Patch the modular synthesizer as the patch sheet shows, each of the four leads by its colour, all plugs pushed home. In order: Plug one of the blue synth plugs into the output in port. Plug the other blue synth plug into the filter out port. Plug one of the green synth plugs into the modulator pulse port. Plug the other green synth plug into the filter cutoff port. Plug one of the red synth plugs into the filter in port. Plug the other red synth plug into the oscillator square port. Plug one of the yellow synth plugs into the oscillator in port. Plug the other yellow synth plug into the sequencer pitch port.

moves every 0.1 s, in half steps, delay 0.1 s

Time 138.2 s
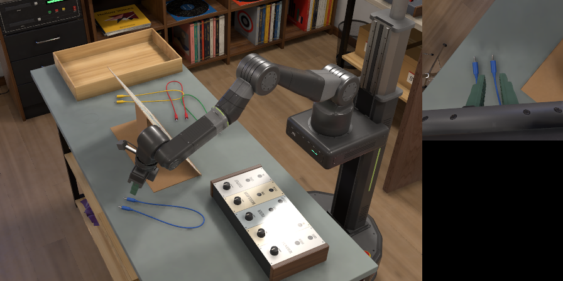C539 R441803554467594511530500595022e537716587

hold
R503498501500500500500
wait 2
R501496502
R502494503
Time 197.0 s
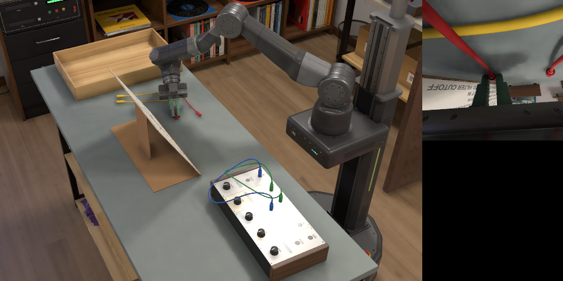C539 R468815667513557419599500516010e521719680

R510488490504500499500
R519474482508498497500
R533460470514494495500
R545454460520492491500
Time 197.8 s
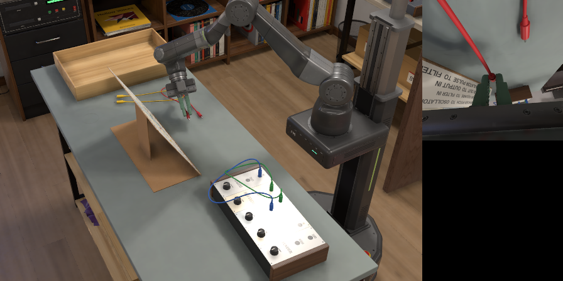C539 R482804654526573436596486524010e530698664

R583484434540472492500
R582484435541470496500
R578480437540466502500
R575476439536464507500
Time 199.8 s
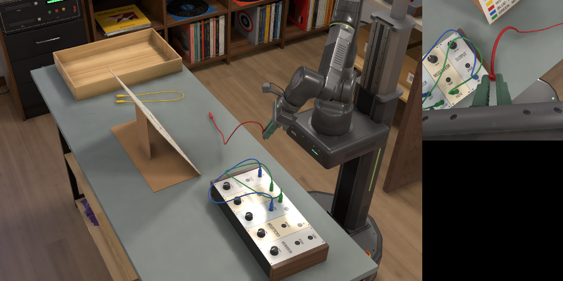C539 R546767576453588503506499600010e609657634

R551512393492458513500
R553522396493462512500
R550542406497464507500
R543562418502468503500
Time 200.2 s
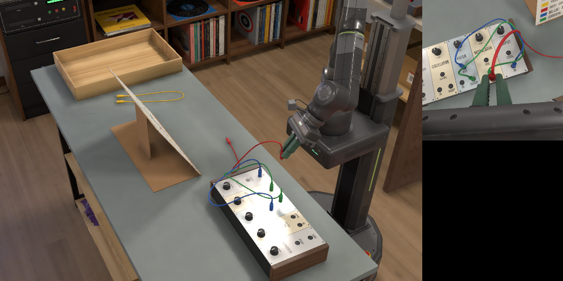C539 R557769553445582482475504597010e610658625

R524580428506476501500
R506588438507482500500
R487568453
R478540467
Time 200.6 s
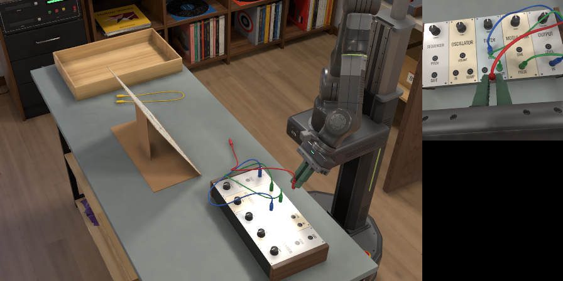C539 R564785536448582475456500590010e608665604

R477520480499502498500
R481512486
R488506493
hold
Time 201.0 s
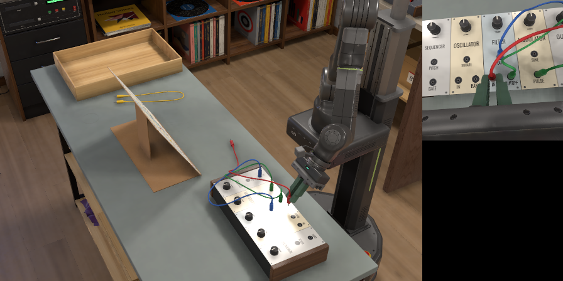C539 R560791530449582475456500590010e605669596

hold
hold
hold
hold
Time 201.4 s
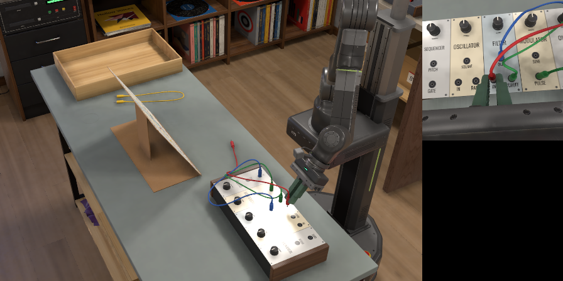C539 R560792530449582475456500590010e604670595

R499498506
hold
hold
R499500503
hold
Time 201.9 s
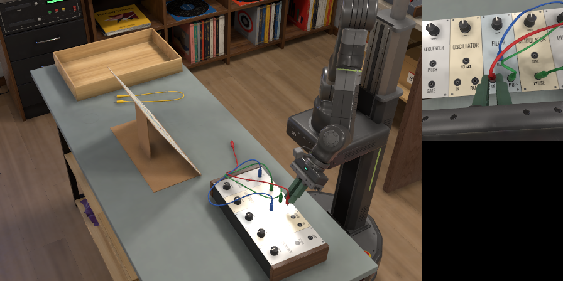C539 R559792530449582475456500590010e604669595

hold
R498504501
R500512500
R500514500
R498514501
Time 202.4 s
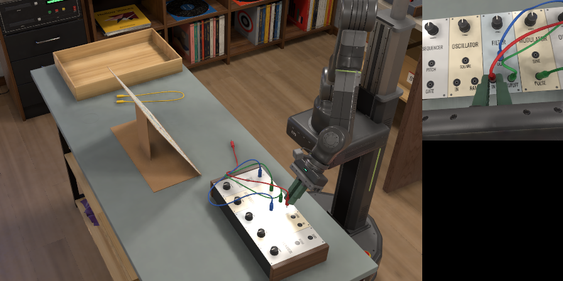C539 R559793530449582475456500590010e604670594

R499514503
R499518503
R499522503
R499522503
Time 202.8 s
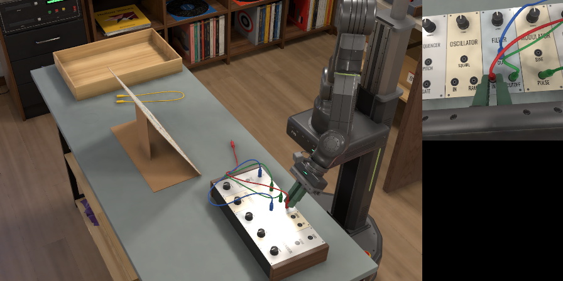C539 R559795530448582475456500590010e603672592

R499526503
R499520503
R499522503
R499520503502500496500
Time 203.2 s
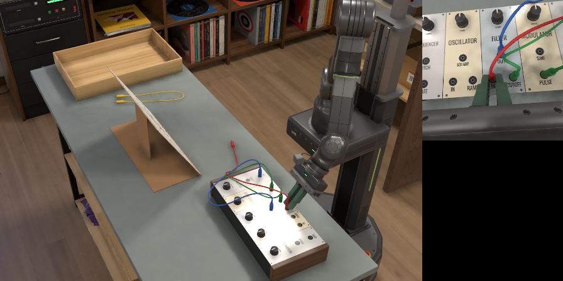C539 R559797530447581474456500590010e602673590

R499514503
R499506503
R499502503
R499498503
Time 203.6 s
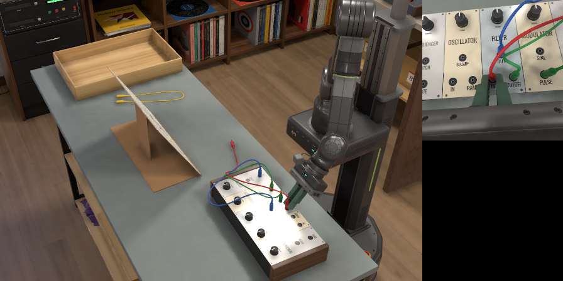C539 R559798530448581474456500590010e602673590

hold
hold
R499498503500500500512
hold
hold
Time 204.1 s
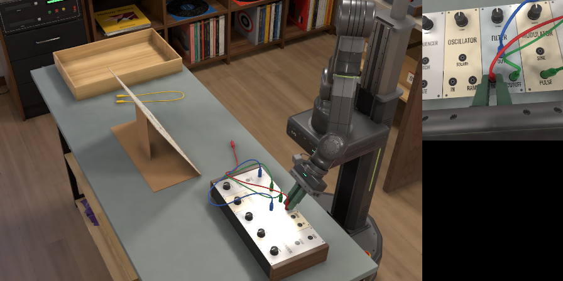C539 R559798530448582475456500590010e602672591

hold
R501496502
R509484506498498501500
R518468512496496501500
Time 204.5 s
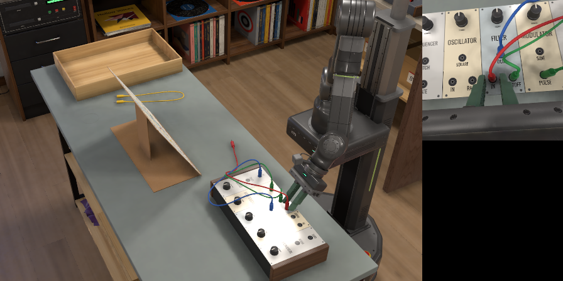C539 R559797530448582475456500590022e602672591

R526450521495490503500
R531438532500484507500
R527430557512474514500
R513432583523466520500
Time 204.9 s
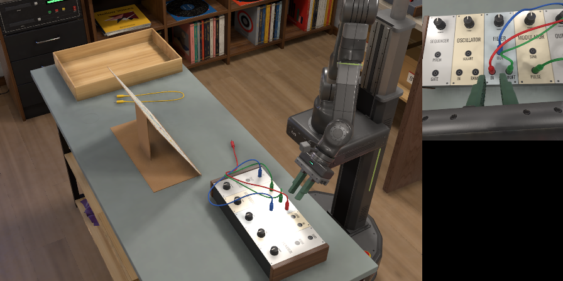C539 R565787534448580470450500586022e606666602

R490448603533466521500
R470468612542470520500
R458484616548474518500
R453492616552476516500
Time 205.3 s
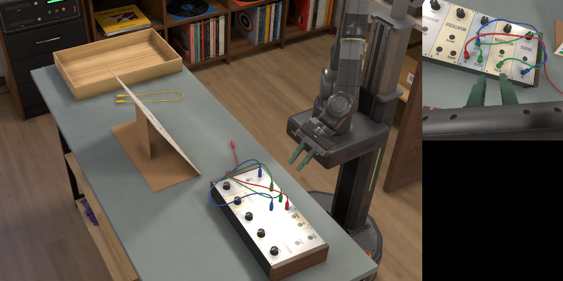C539 R563776555444579475432473568022e610659624

R452494617553478510500
R450496619552482506500
R450496619553486500500
R449498617553488496500
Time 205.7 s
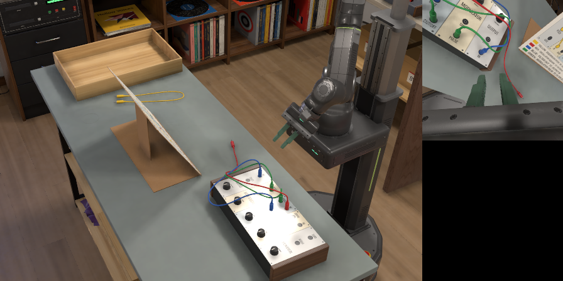C539 R553774580440580495425447540022e611657635

R447502614553492488500
R441510605552496484500
R434524581550498478500
R429540553549498472500
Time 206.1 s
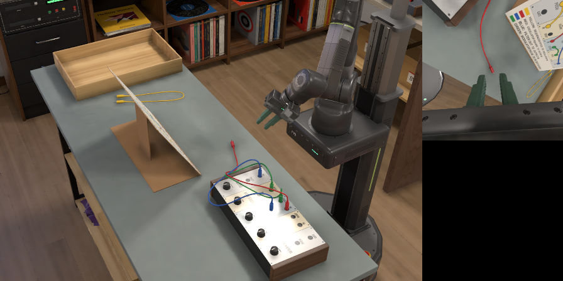C539 R544775602445582518420442515022e608657637

R434556528546494464500
R442568515542488459500
R457578515540484456500
R469580521536486456500
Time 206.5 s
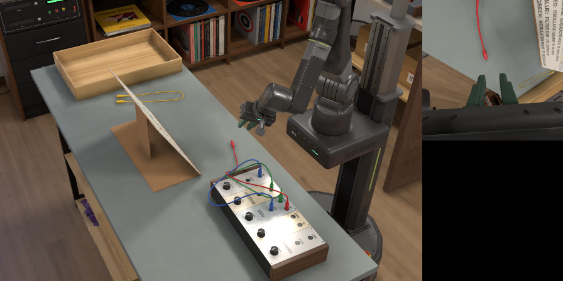C539 R528786612466582547406466491022e589663616

R481566522525490466500
R492548520515494475500
R497532514509498484500
R498524511506500491500
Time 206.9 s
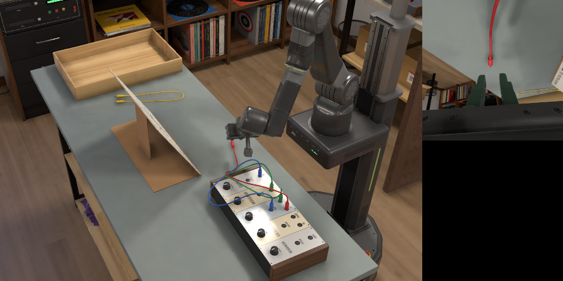C539 R523801616483578561402495479022e571675602

R499512506
R499502503
hold
R501500502500500500500
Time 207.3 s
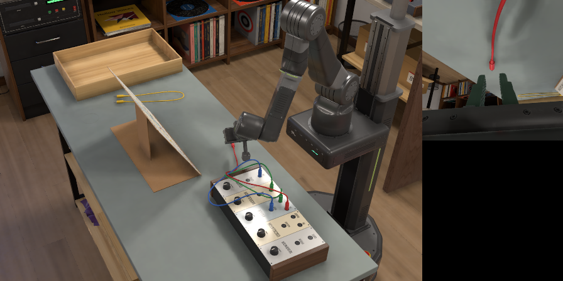C539 R523804617486577563402500479022e568678600

R499502503
R498514516500504500500
R497528528500510500500
R495536532500510500500
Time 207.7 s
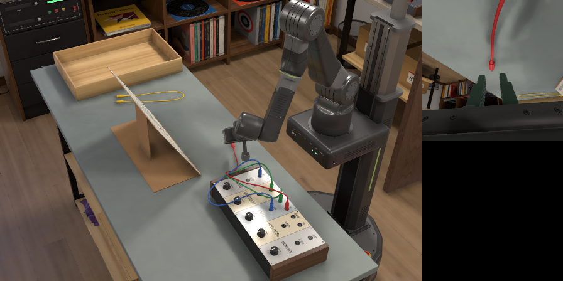C539 R523805619487577563402500480022e567679600

R496536529500508500500
R497532524
R498524516
R500516510
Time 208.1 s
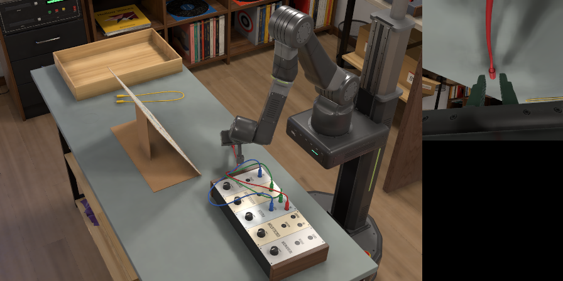C539 R521813625491576564401500486022e559684599

R501510509
hold
hold
hold
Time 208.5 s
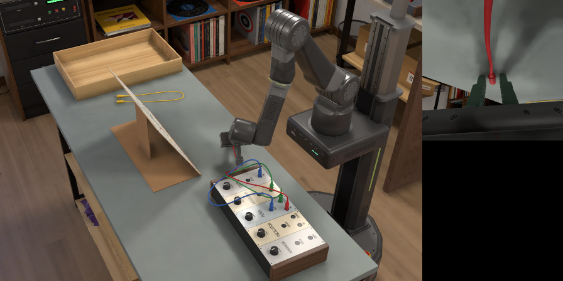C539 R521816626491576564401500486022e557686599

R501500502500502500478
hold
hold
hold
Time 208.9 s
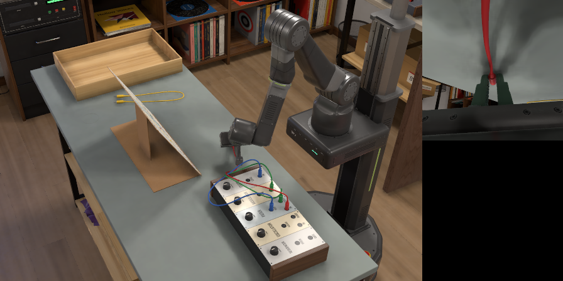C539 R521816626491576564401500486011e557686599

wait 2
R502492503497500502500
R501476504496502508500
R499454503492506517500
R496434498489510527500
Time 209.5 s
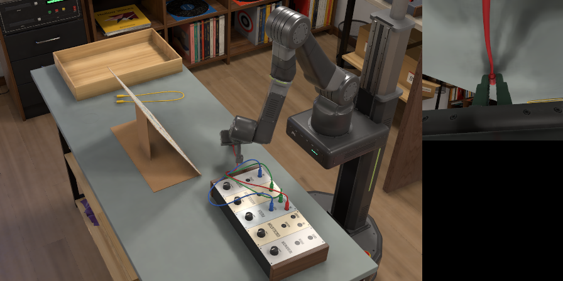C539 R521814627490577563401497487010e559683600

R494418487483512536500
R491406472477514545500
R491404455472514551500
R494408441469512550500
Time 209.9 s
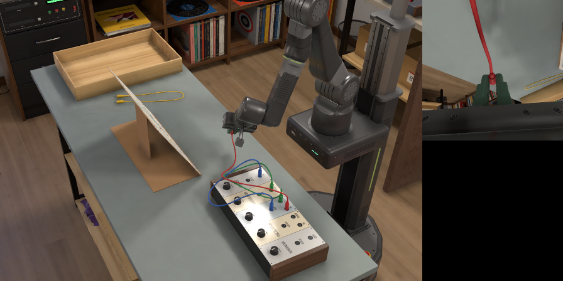C539 R520799624477580556403475496010e574670611

R495414428465510548500
R497420417463510545500
R501426410458510541500
R509434402455508538500
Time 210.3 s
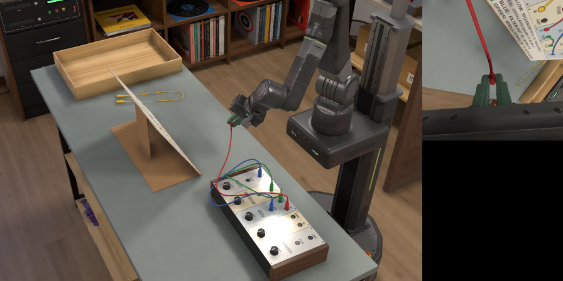C539 R519778608449578537422440517010e592661622

R517444397456504532500
R523454392456502525500
R531464389456502520500
R540476391455500516500
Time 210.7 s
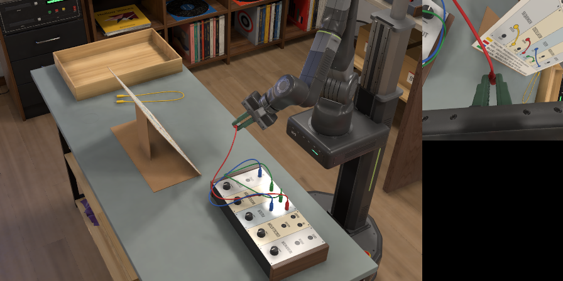C539 R522765585432572515439433542010e601659627

R546486389457500512500
R548492390458500506500
R551496390457500505500
R551496393457502500500
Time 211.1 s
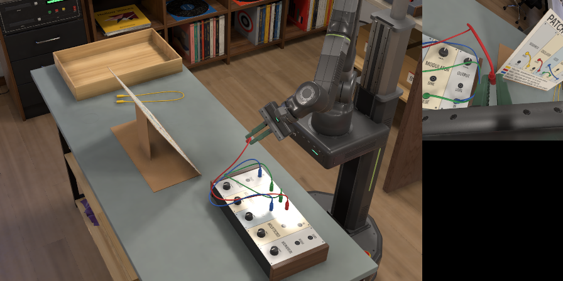C539 R532761561425566494446444563010e604659623

R552496392457502498500
R551498390456502496500
R552504392455502494500
R551508393457504490500
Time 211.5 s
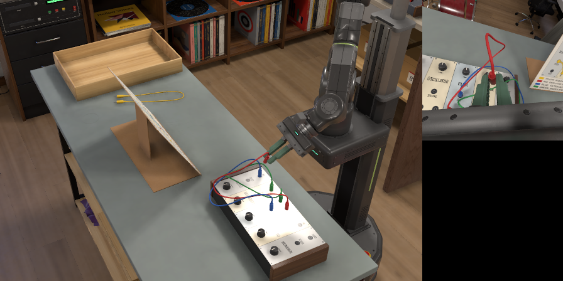C539 R543760537425561475448468579010e606661615

R546530404462506487500
R538562424468508485500
R524590450479510483500
R512608475492510484500
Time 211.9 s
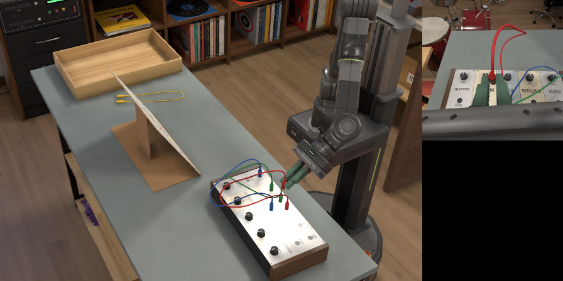C539 R553766517428558462451496587010e606667600

R503600493499508488500
R501574502504504492500
R501546504505502497500
R501530504504500499500
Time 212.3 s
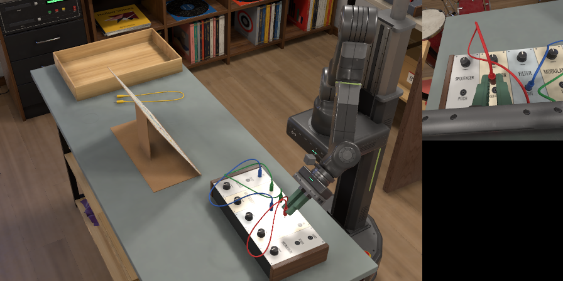C539 R555786513431563464456502590010e603676586

R501520504504500499500
hold
hold
hold
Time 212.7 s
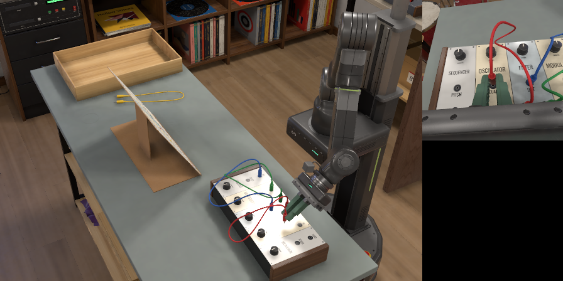C539 R555791513431564466456500590010e602678582

hold
hold
hold
R502504499
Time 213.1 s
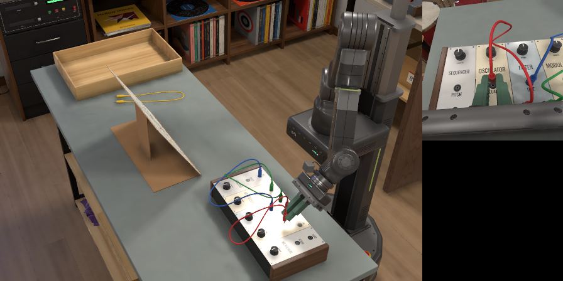C539 R555791513431564466456500590010e602678582

R502510499
R502514499
R501514502
R499514503
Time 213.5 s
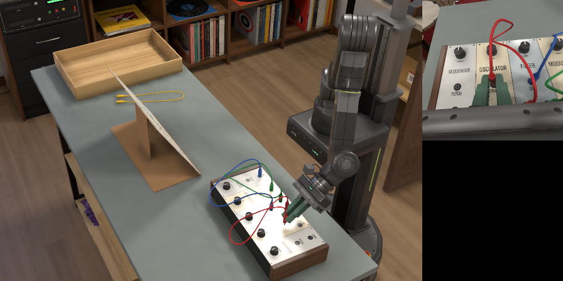C539 R555793513431564467456500590010e602679581

R502520503
R502524503
R502522503
R502522503
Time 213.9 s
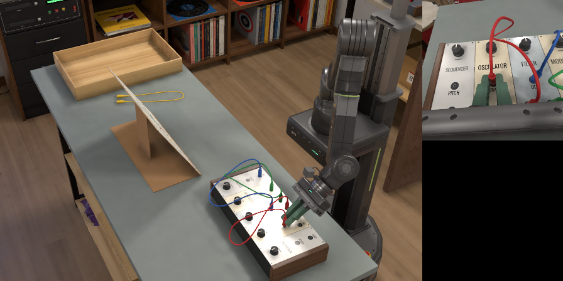C539 R555796513430563466456500590010e601681578

R501518502
R502518503
hold
R501512502
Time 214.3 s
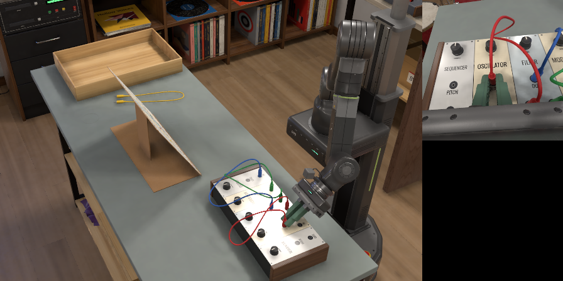C539 R555797513430562466457500590010e601682577

R501506502
R501502502
R502498503
hold
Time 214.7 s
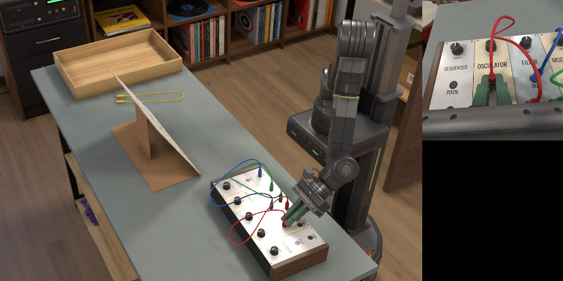C539 R555797513430563466456500590010e601682578

hold
R501498502500500500500
hold
hold
hold
R499498503
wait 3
R499498503500500500512
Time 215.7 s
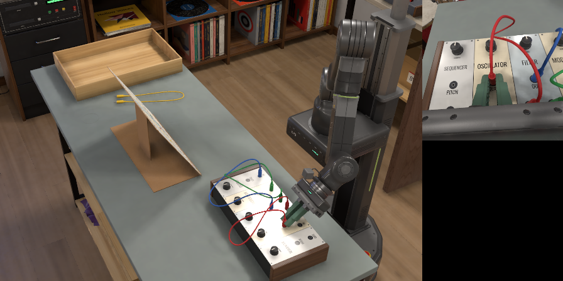C539 R555797513431564466456500590010e601681578

hold
hold
hold
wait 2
R505496504
